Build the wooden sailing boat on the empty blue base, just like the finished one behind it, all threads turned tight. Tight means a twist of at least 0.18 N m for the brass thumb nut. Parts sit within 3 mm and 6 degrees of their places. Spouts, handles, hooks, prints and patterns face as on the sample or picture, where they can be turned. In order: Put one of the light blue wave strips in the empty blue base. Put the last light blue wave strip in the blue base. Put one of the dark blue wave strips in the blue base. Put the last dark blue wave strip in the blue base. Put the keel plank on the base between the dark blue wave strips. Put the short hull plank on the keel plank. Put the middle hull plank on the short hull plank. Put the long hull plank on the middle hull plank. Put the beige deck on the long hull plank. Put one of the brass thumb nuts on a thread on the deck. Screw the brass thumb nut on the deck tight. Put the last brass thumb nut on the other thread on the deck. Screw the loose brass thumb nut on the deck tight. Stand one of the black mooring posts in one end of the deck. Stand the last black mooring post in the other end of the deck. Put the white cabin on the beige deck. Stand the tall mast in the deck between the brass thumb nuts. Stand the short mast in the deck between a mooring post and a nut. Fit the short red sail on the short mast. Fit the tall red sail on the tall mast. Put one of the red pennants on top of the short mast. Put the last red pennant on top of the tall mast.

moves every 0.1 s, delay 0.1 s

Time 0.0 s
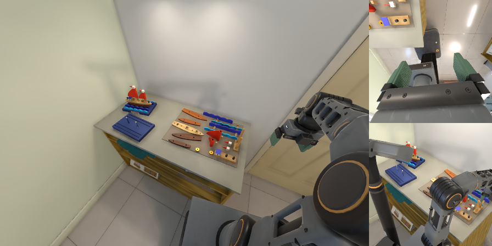C546 R604605322500600500596500472094e554538256

hold
B499500503
B497500509
B494500519
B491500529
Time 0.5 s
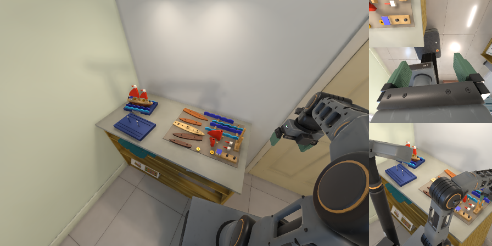C546 R604605322500600500596500472094e555538256

R499500500 B488500538
B485499546
B482499554
B480499560
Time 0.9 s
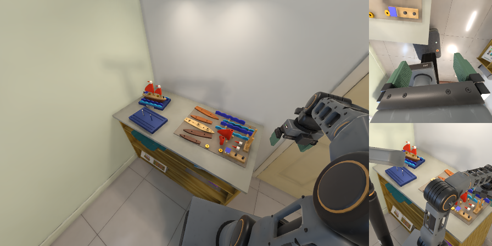C546 R604605323500600500596500472094e554538256

B478499565
B477498570
B476498575
R499500500 B474498578
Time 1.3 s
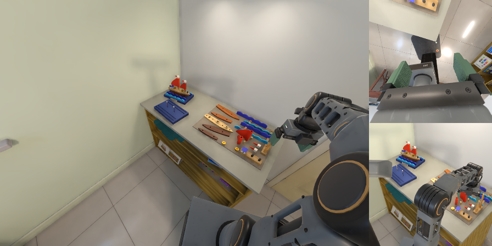C546 R604605323500600500596500472094e554538256

B473498579
R500499500 B473498580
B474498581
B474498579
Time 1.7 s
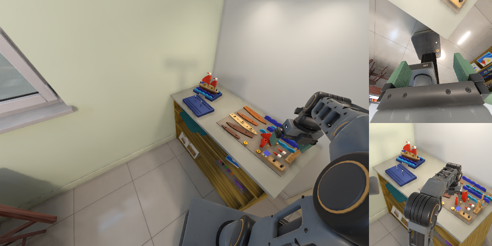C546 R604605323500600500596500472094e554538256

B474498576
B475498573
B477498569
B479498563
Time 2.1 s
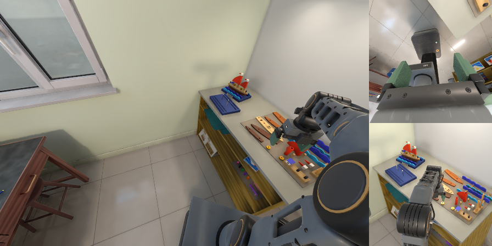C546 R604605323500600500596500472094e554538256

B481498556
B484499549
R501500500 B487499541
B489499533
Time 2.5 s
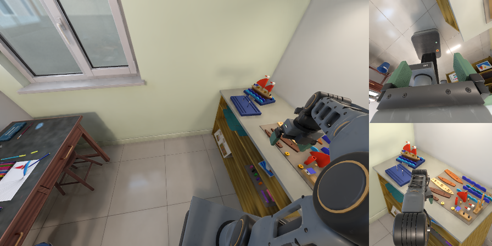C546 R604605323500600500596500472094e555538257

B491499526
R500500499 B494499516
B498499508
R501501500 B504499507
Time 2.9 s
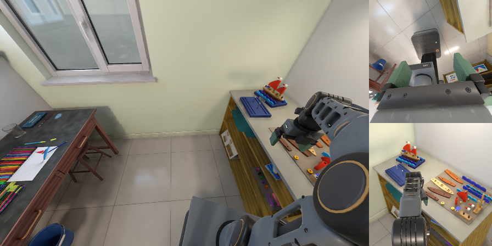C546 R604605323500600500596500472094e554538256

B510499516
B517500531
B524500546
R499500502 B531501557
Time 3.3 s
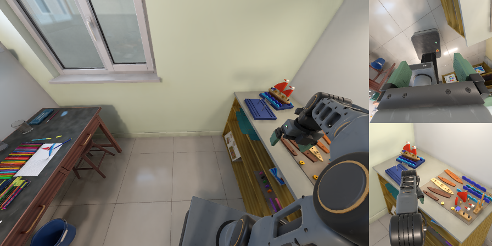C546 R604605323500600500596500472094e554538256

B536502567
B540503575
B543503579
B546504581
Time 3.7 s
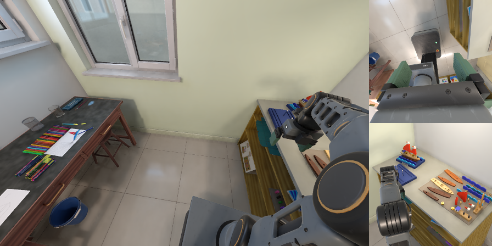C546 R604605323500600500596500472094e554538256

B547504582
B546504580
B543504575
B540504570
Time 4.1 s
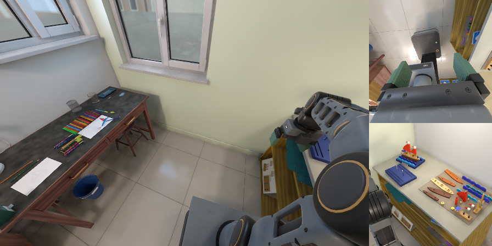C546 R604605323500600500596500472094e554538256

B536503561
B531503550
B525502539
R500499499 B518502527
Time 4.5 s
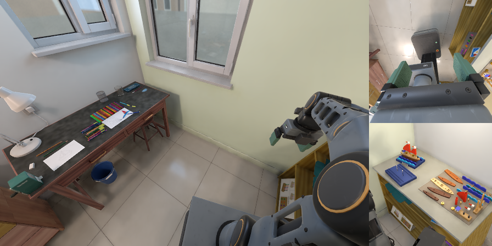C546 R604605323500600500596500472094e554538254

B510501514
R501499498
B501501496
B503501490
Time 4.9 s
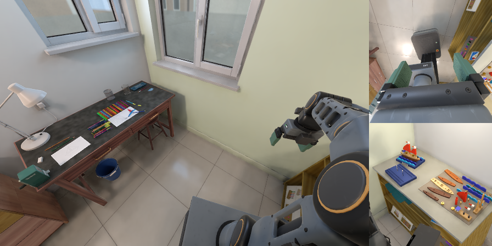C546 R604605323500600500596500472094e554538256

B506501484
B509501477
B511501471
R501501500 B512501465
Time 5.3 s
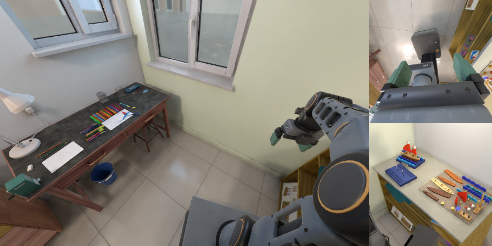C546 R604605322500600500596500472094e554538256

B514501460
B516500454
B519500448
B521500442
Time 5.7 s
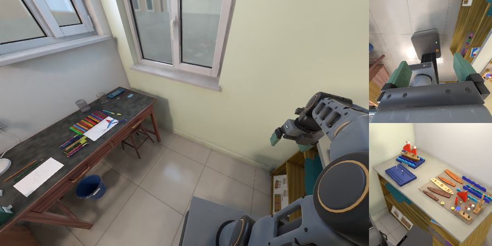C546 R604605322500600500596500472094e555538256

B522500437
B523499430
R501499499 B525499426
B527498423
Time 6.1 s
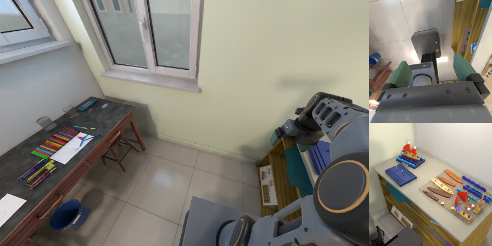C546 R604605322500600500596500472094e555538256

B528498419
B529498416
B530497414
B531497411
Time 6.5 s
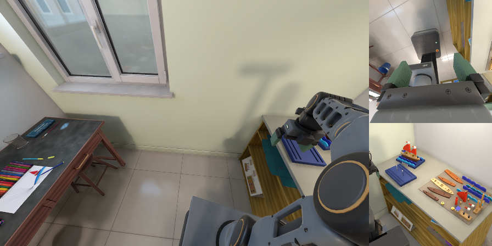C546 R604605322500600500596500472094e555538256

B532497410
B533497411
B533497410
B533496410
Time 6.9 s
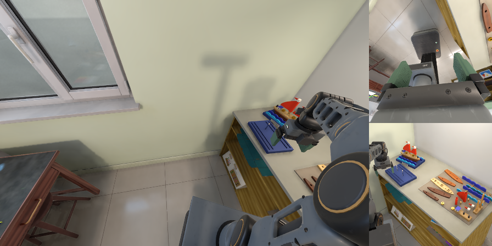C546 R604605322500600500596500472094e553538255

B533496410
B533496412
B533496414
B533496415
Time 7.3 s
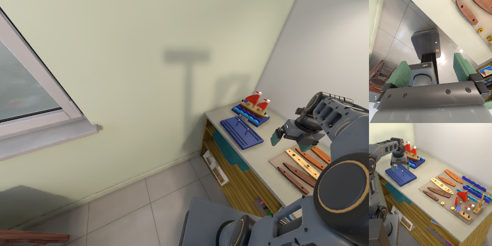C546 R604605322500600500596500472094e555538256

B532496418
B531496421
B530497424
B529497427
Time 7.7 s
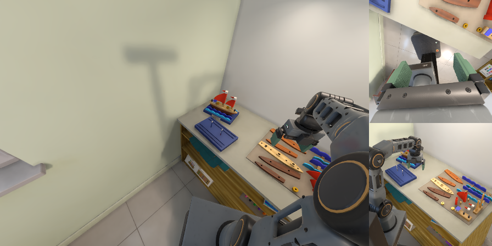C546 R604605322500600500596500472094e554538256

B528497429
B527497431
B525497435
B524497439
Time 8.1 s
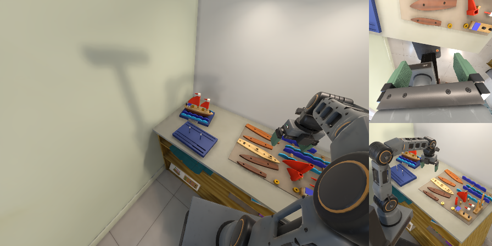C546 R604605322500600500596500472094e554538256

B522497444
B521498448
R499500500 B519498452
B517498456
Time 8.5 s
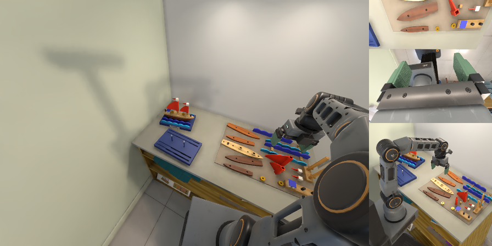C546 R604605322500600500596500472094e554538255

B515498462
B513498467
B511498472
R500500500 B509498477
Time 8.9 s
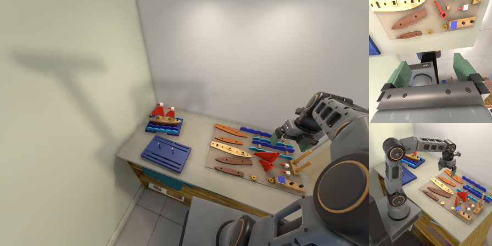C546 R604605322500600500596500472094e554538256

B507498482
B504498488
R499500500 B502498493
hold
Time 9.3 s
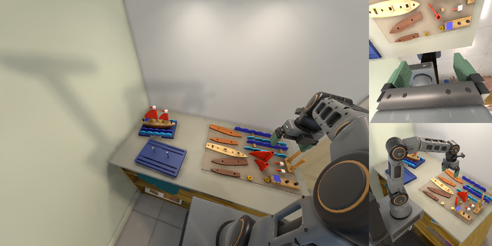C546 R604605322500600500596500472094e554538256

hold
hold
R508504506500508500460 B500500500
R517510514500517500460
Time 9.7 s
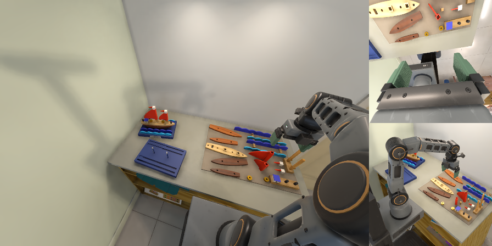C546 R604605323500600500596500471094e554538256

R525522521500525500460
R529531523500529500500
R530536524500530500460
R531537525501530500460
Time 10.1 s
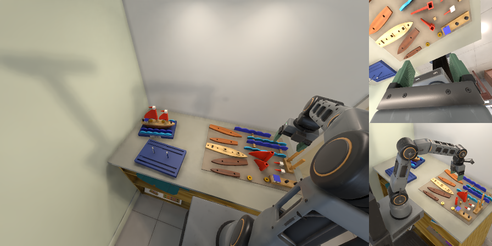C546 R617617333500600499574500433069e566543270

R531536525501530499460
R531536525500531499464
R530537526500530500500
R531537526501530500500
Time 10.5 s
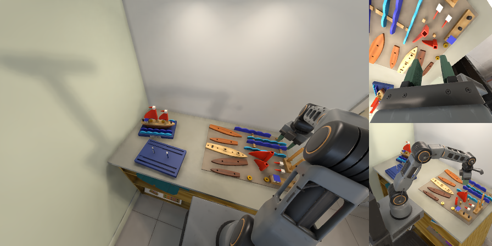C546 R629631343500600499542500409037e576550281

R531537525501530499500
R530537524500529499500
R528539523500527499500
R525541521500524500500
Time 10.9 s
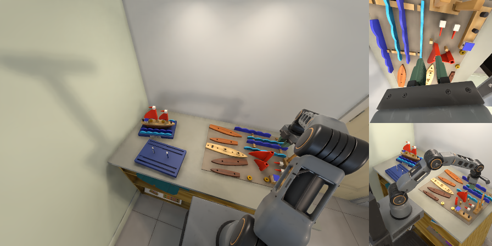C546 R643649354500600499495499400024e591570295

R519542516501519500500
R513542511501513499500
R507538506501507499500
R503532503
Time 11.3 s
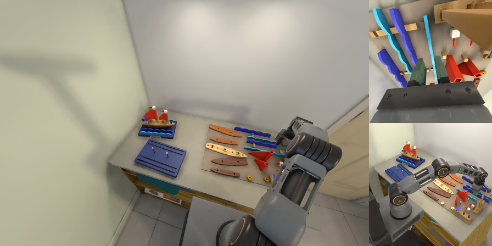C546 R649667359500600500474500403024e597585301

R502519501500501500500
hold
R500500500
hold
